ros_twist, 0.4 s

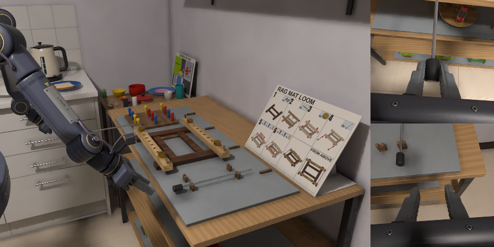R 569 -319 121, 70 -1 -72, -1 -100 0, 37. L 400 281 73, 71 0 -71, 0 -100 0, 21. Base. Camera 355 -1102 645, 36 85 -38, 92 -40 -1

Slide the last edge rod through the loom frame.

right_twist: {linear: {x: 0.187, y: 0.151, z: -0.065}, angular: {x: -0.01, y: -0.01, z: 0.02}}
right_gripper: {position: 0.037}
left_twist: {linear: {x: 0.000, y: 0.001, z: 0.000}, angular: {x: 0.00, y: 0.00, z: 0.00}}
left_gripper: {position: 0.000}
cmd_vel: {linear: {x: 0.000, y: 0.000}, angular: {z: 0.000}}
